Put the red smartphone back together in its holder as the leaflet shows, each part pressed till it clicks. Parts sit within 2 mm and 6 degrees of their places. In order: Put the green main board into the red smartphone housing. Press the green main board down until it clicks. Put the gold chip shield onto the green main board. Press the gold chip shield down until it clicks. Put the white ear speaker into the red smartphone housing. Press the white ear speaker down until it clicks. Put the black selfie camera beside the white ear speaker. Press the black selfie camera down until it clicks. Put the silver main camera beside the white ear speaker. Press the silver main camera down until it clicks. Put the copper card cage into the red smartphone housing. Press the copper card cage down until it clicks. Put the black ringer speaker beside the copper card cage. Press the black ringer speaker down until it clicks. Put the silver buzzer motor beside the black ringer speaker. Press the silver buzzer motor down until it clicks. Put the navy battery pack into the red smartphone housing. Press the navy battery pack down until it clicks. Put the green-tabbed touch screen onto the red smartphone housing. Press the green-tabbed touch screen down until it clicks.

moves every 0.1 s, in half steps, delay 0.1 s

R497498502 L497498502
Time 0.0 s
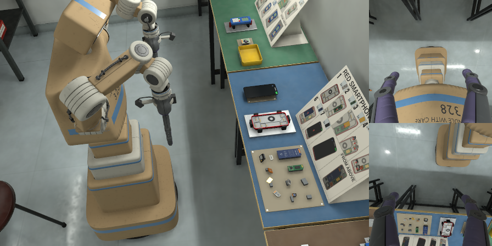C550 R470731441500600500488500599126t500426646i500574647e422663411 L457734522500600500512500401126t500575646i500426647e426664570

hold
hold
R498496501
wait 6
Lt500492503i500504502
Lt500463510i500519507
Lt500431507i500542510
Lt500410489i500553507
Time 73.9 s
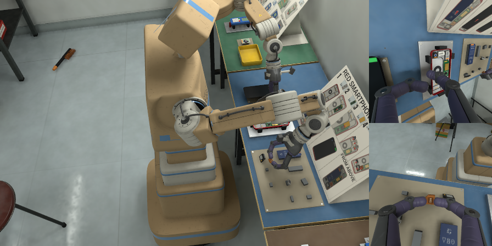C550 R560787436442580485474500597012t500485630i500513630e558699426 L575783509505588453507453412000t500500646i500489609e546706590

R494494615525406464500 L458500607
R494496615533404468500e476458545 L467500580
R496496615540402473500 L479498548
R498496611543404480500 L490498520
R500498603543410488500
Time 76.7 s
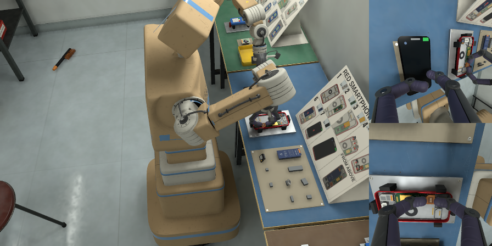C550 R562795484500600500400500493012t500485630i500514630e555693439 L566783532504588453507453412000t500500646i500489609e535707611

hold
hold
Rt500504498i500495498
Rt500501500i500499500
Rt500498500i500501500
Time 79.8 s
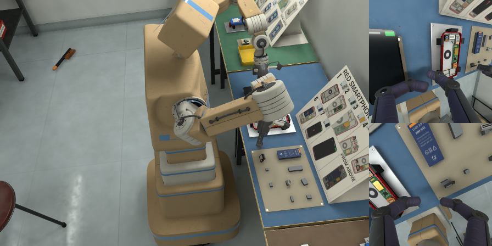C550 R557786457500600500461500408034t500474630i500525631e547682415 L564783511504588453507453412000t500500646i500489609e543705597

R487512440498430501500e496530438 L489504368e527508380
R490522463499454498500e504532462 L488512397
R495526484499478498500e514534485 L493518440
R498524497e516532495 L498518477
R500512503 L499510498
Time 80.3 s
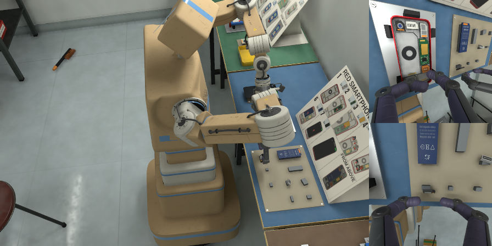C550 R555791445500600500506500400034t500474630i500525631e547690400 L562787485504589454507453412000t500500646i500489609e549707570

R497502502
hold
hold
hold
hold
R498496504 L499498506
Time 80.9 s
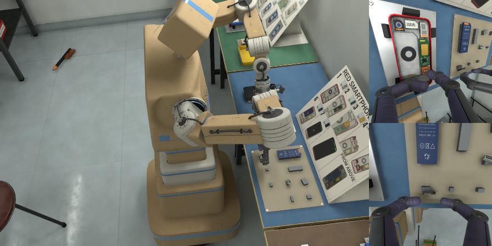C550 R555792445500600500506500400034t500474630i500525631e548692400 L562788485504588453507453412000t500500646i500489609e549708570

R498496507
R499496506500498500500
hold
hold
R497500500
R498508501 L497506502
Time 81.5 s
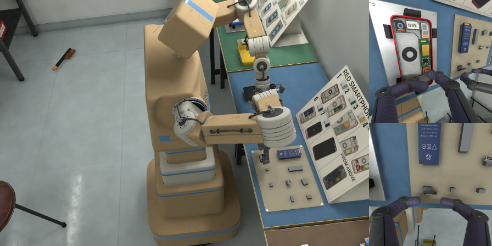C550 R555792446500600500507500400034t500474630i500525631e548692401 L562788486504588453507453412000t500500646i500489609e549708570

R498518501 L497514502
R498522501 L497518502
R498520501 L498516504
R498514501500498500500 L497514502
R498508501 L498516504
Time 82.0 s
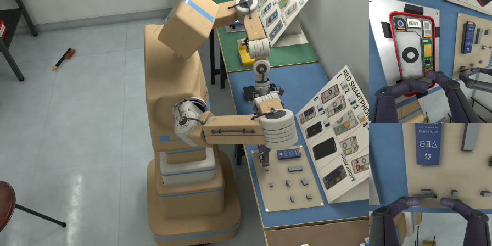C550 R555797445500600500507500400034t500474630i500525631e550696401 L562791486504588453507453412000t500500646i500489609e550711570

R500502497
R500500493 L498514504t500500501
R500498490 L498504504
R499498488e498510487 L498492504
R497498490e498514484 L498484501
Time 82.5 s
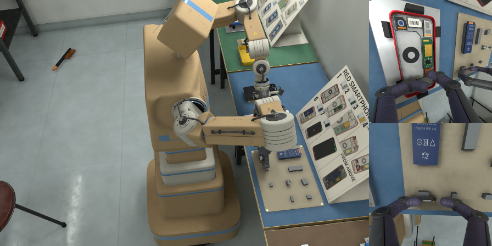C550 R555798444500600500508500400034t500474630i500525631e551697400 L562791486504588452507452412000t500501646i500489609e550711570

R497496490e498514484 L497480500
R498496491t500500501 L496486501
R500496490
R498498491
R498498491
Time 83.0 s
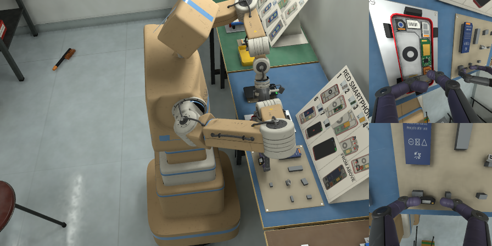C550 R555798441500600500508500400034t500474630i500525631e550699396 L562788486504588453507453412000t500500646i500489609e550709570

R498498491
R498498491
R498498494i500501500
hold
hold
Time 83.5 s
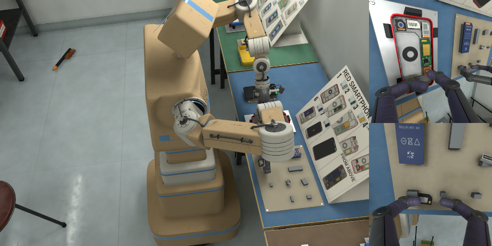C550 R555798439500600500508500400033t500474630i500524630e548700394 L562788486504588453507453412000t500500646i500489609e549709570

hold
R498492501t500501499i500499500
R498488501500502500500t500503499i500496499 L500494503
R498484501500508500500t500505498i500493498 L499482506
R497482502500516500500t500505498i500492497 L498470514
R495486504500538500500t500499501i500500501 L500470550
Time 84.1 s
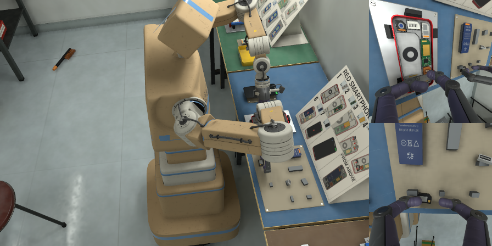C550 R555797438500600500505500400028t500477629i500521629e548699393 L562787486504588453507453412000t500500646i500489609e549708571

R496494505499562498500t500500501i500499501 L504480592
R495498506498580501500t500498501i500501502 L508490624
R495498506500590500500t500502499i500496499e502500506 L510496640
R494498505500596500500t500501501i500501501 L508498644
R494496505500598500500t500501501 L506498638
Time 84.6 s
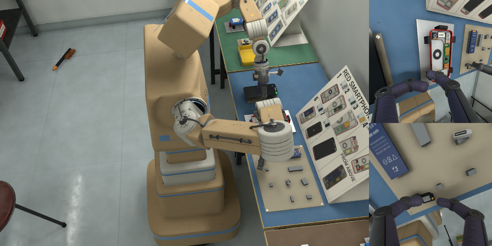C550 R555795439500600500452500412024t500478629i500518630e547698394 L564783509505588453507452412000t500500646i500489609e545706593

R494496505500598500500 L506500608e455498576
R495498504500596500500 L506500571e469496546
R495498504500588500500 L501498532
R497498502500576500500 L498498511
R497498502500554500500
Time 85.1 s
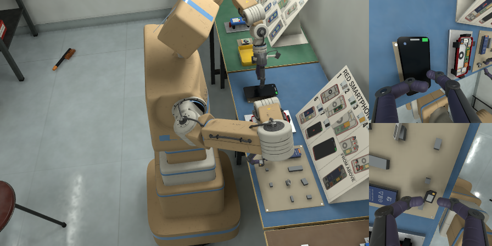C550 R554795440500600500403500477024t500479630i500519631e548699394 L566783533504588453507452412000t500500646i500489609e535706611

R496498501500530500500e502498509 L497498500
hold
hold
R498498501500500500500
hold
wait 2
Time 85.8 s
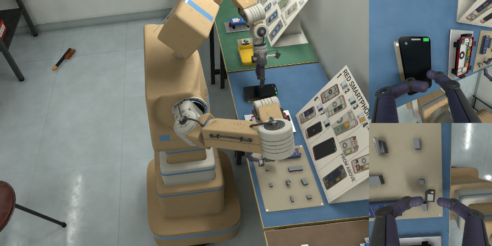C550 R554795441500600500400500504024t500479630i500520631e548698395 L566783533504588453507453412000t500500646i500489609e535706611

hold
hold
R498498497 L499498498
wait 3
R497506502
R498514504
R498518501
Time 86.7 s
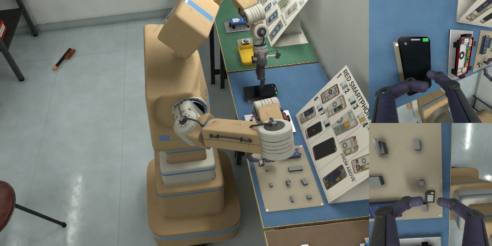C550 R554796440500600500400500504024t500479630i500520631e548699395 L566783533504588453507453412000t500500646i500489609e535706611

R500516500
R497512500
R498506501
hold
hold
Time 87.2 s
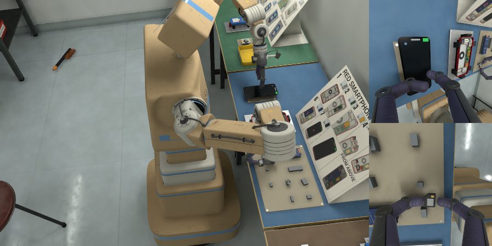C550 R554800441500600500400500504024t500479630i500520631e550702395 L566783533504588453507453412000t500500646i500489609e535706611

hold
R497498500t500505500i500495500
hold
Rt500505500i500495500
Rt500499500i500499500
Rt500501498i500496498
Rt500502498i500495497
R497496500
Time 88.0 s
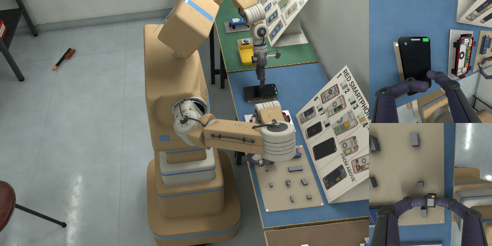C550 R554800441500600500400500504017t500482630i500516631e550702395 L566783533504588453507453412000t500500646i500489609e535706611

R497490500t500503499i500495498
R498480501t500504498i500494497
R500468503500498500500t500505498i500493497
R500452523i500492497
R501434554500496500500
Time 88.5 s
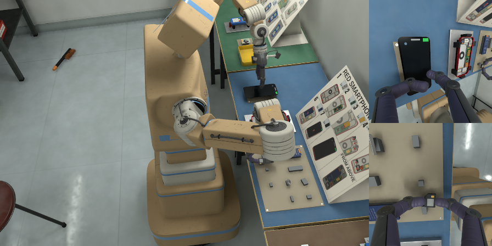C550 R554797441500600500400500503016t500483630i500515630e549700395 L566783533504588453507453412000t500500646i500489609e535706611

R503438588500494500500t500506497e513450580
R504462615498492501500e526464611
R504486629498490501500e530486627
R504496629500490500500e524502625
R503500620503492500500e515508614
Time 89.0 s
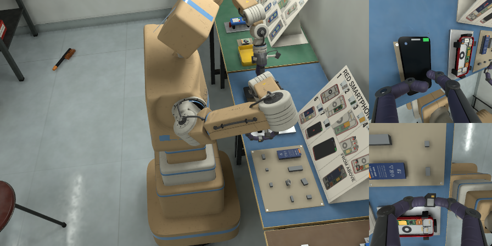C550 R555786463500600499400500498016t500483630i500515631e553690416 L566783533504588453507453412000t500500646i500489609e535706611

R500508597503494500500
R501516564502494499500
R501522532
R500518507
L498496497
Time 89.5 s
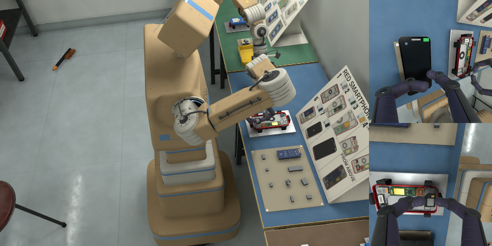C550 R556789485499600499400499492016t500483630i500515631e555693438 L566783533504588453507453412000t500500646i500489609e535706611

hold
R498498497502500499500
hold
hold
R498504497i500491495
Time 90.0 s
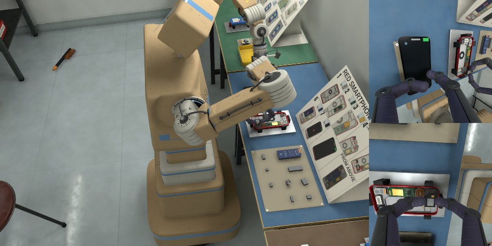C550 R556791485500600500400500492016t500483630i500515631e556694438 L566783533504588453507453412000t500500646i500489609e535705611

R499510496500502500500
R499512496
R498510497
R498508497
R499504498
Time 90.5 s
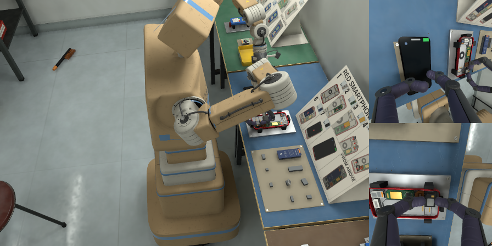C550 R556793485500600500400500493016t500483630i500515631e557696438 L566783533504588453507453412000t500500646i500489609e535706611

hold
R497498500
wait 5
R499498496
hold
hold
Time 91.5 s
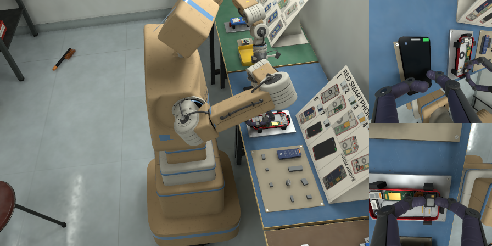C550 R556794485500600500400500493016t500483630i500515631e557696438 L566783533504588453507453412000t500500646i500489609e535705611

hold
R496496501500498500500
hold
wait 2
Rt500503499i500495498
R499500498t500500499i500499500
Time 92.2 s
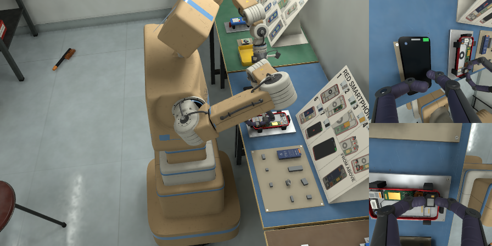C550 R556794485500600500400500492016t500483630i500515631e557696438 L566783533504588453507453412000t500500646i500489609e535705611

Rt500498500i500502500
R497498500t500495500i500505500
Rt500493500i500509500
Rt500495500i500508500
Ri500507500
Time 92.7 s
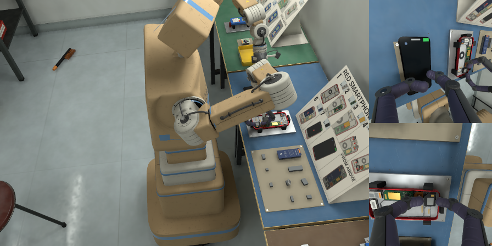C550 R556794485500600500400500492024t500478630i500519631e557696438 L566783533504588453507453412000t500500646i500489609e535705611

Ri500506500
hold
Ri500503501
hold
Ri500501501
Ri500500501
R499498498
R499488498
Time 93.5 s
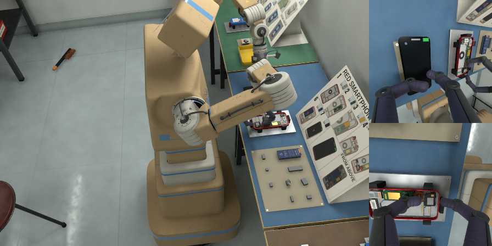C550 R556794485500600500400500492033t500476630i500525630e557696438 L566783533504588453507453412000t500500646i500489609e535705611

R499474498i500499501
R499462496500502500500
R500462487500508500500i500498500
R508470464500522500500
R518484431500542500500
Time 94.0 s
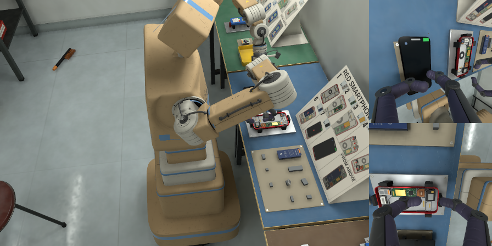C550 R556787483500600500400500496032t500476630i500524631e555693436 L566783533504588453507453412000t500500646i500489609e535705611

R528494401500562500500e496500408
R534498382500576500500
R535498374500582500500 L496496488
R537498370498582501500 L490496470
R538498367498584501500 L484498435
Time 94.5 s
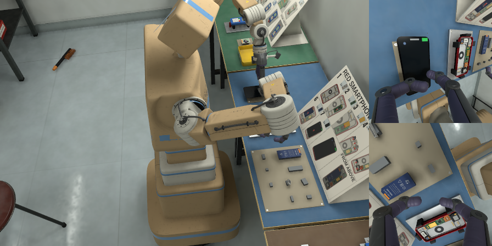C550 R564786456500600500415500553032t500476630i500524631e553693411 L566783531504588453507453412000t500500646i500489609e535706611

R539496368497586500500e460514407 L476498395
R535498374499582498500e457514420 L472498369
R534498379499578498500 L467498360
R528504397497566500500 L467500362
R518514431497544500500 L472506379
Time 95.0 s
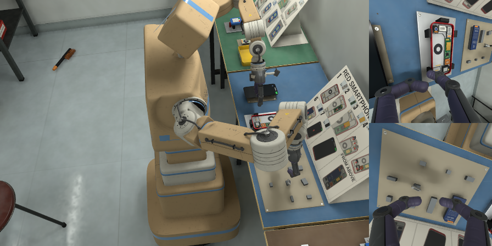C550 R574786424500600501472499596032t500476630i500524631e542698386 L559783502504588454507453412000t500500646i500489609e546705590

R511522464497526500500 L478514411
R503526488 L488518454
R500520500499502498500 L496514488
L497508500
hold
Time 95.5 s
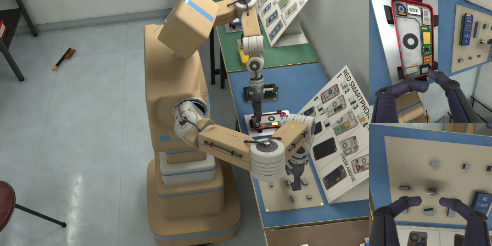C550 R576792416499600500488500599032t500476630i500524631e540703382 L556787487504588453507453412000t500500646i500489609e549708571

hold
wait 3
R498496504 L498498504
R499496506
hold
L500496503
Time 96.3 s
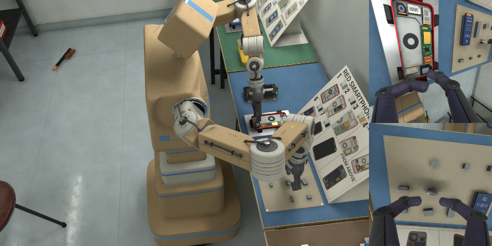C550 R576792417500600500488500599032t500476630i500524631e540703382 L556787487504588453507453412000t500500646i500489609e549708572

hold
L498498501
R496506501500504500500 L498506501
R496516501500506500500 L500514503
R496522501500506500500 L500518503
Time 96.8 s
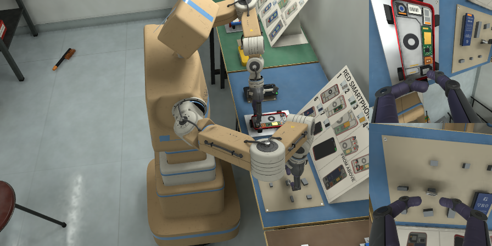C550 R576793417500600500490500599032t500476630i500524631e541703382 L556788487504588453507453412000t500500646i500489609e549709572

R497520502 L498518504
R497514502 L497514502
R497510502 L497516502
R499504498 L497518502
R500500493 L497514502
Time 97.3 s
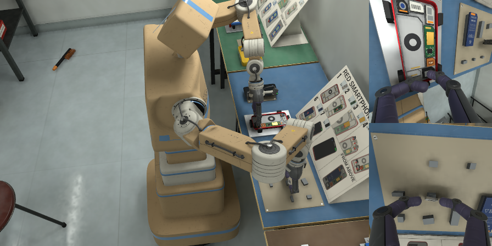C550 R576798417500600500491500600032t500476630i500524631e542706382 L556791487504588452507452413000t500500646i500489609e550711572

R500498490 L498504504
R500496490 L497494502
R500496490 L497486502
R497496490 L498480501
R497496490 L497484502
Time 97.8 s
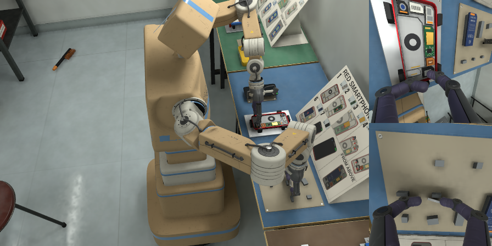C550 R576798414500600500491500600034t500476630i500526631e541706381 L556789487504588453507453412000t500500646i500489609e550710572

R498496487i500497499
R498498487i500495498
R499498486i500492497 L498496501
R498498484i500489496
R500500483i500486496
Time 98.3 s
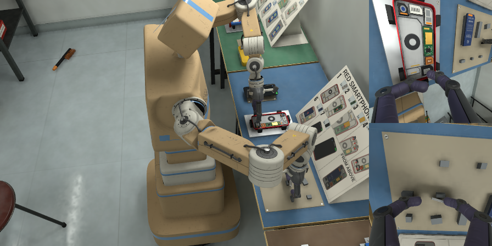C550 R576798412500600501491499600041t500476630i500533633e539707379 L556788487504588453507453412000t500500646i500489609e549709572

R498500481i500483495
R498500481497502500500i500480494e498494501
Ri500477492 Le499494498
R499502486i500473490
Ri500471489
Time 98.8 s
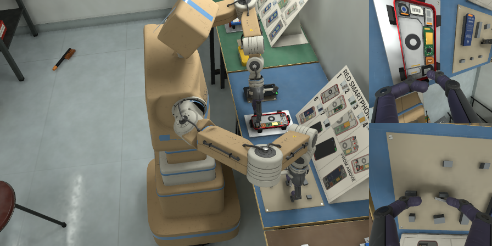C550 R577798411500600501491499600046t500476630i500538634e538706379 L556788487504588453507453412000t500500646i500489609e549708572

Ri500469487
Ri500467486
Ri500465484
Ri500463483
Ri500462481
Ri500461479 L499498496
Ri500460478 L498498491
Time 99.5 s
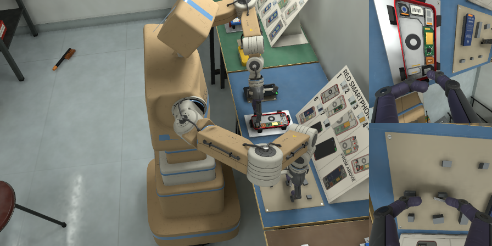C550 R576798411500600501491499600044t500476630i500536634e539706379 L556788488504588453507453412000t500500646i500489609e549708572

hold
hold
hold
hold
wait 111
R499500488
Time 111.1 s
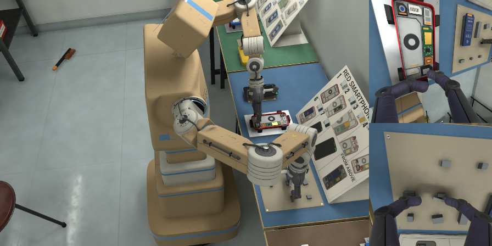C550 R576798412500600501491499600043t500476630i500535634e539706379 L556788487504588453507453412000t500500646i500489609e549708571

R499500498
R499498506
R500496510
R503492510
R501492512i500484489
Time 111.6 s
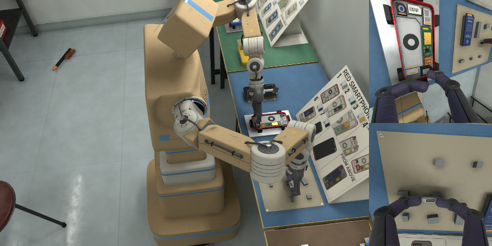C550 R577798414500600500492500600014t500476630i500507621e541705381 L556788486504588453507453412000t500500646i500489609e549708571

R500494513i500514510
Ri500521513
Ri500520512
Ri500512506
hold
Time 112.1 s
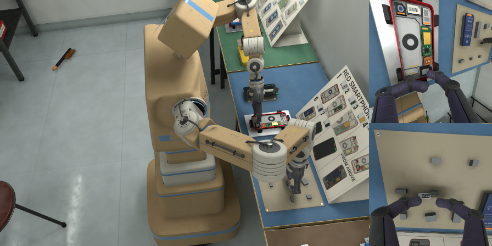C550 R577797416500600500492500600027t500476630i500519629e542705382 L556788486504588453507453412000t500500646i500489609e549708571

Ri500503501
hold
R497494502t500507500i500495500
R498490501i500495500
R498488501500494500500i500495500 L498490504
R498488501500486500500t500502500i500496500 L499476506
